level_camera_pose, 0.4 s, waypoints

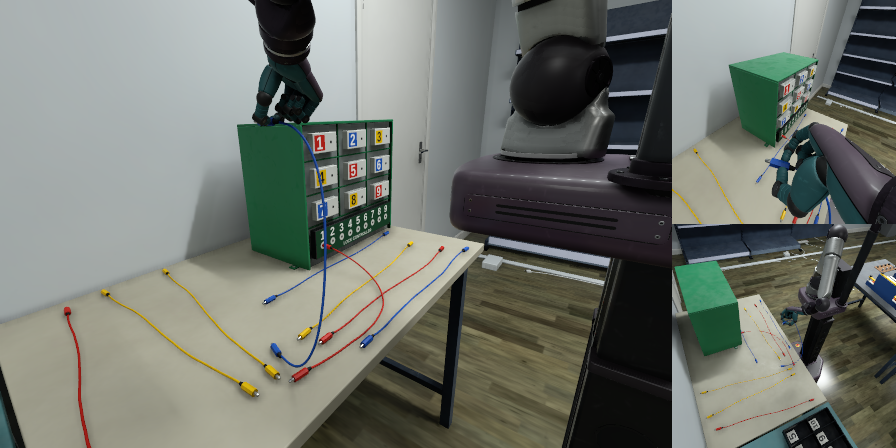R -109 7 549, -47 85 24, 41 -3 91, 2, tips 19 34 106, 20 56 108, 6 45 63, -10 43 56, -22 41 51. Base. Camera 418, -1 31 95, 100 3 0
R473502387453585524541497591002t500500500i500500500m500500500r500500500l500500500 B500500500

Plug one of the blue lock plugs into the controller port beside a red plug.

R503521414460585533559496581000t500507496i500492495m500499501r500501499
